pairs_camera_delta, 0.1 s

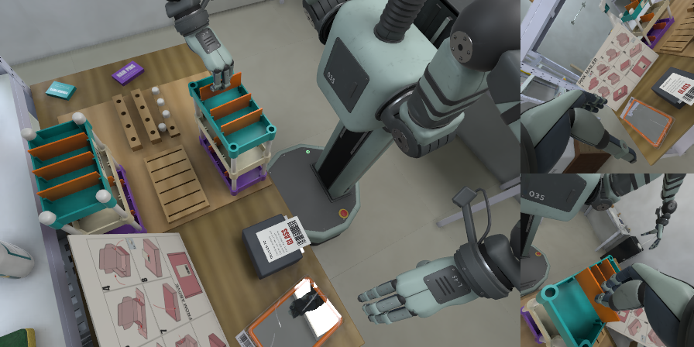R -86 -199 631, -6 45 89, 71 65 -28, 0, tips 13 33 105, 18 46 106, 3 44 105, -11 40 102. L 201 173 445, -8 43 90, 91 -33 24, 81, tips 13 10 103, 18 -89 104, 3 -89 105, -11 -90 102. Base. Camera 1576, 8 -44 -90

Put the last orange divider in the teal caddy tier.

R: position x=+0 y=+0 z=+0 grip=+1 thumb thumb_x=+0 thumb_y=+10 thumb_z=-3 index index_x=-1 index_y=-7 index_z=-2 middle middle_x=+0 middle_y=-1 middle_z=-1 ring ring_x=+1 ring_y=-2 ring_z=-1 | L: position x=+1 y=+0 z=+0 rotation rx=-0.1 ry=+0.0 rz=+0.0
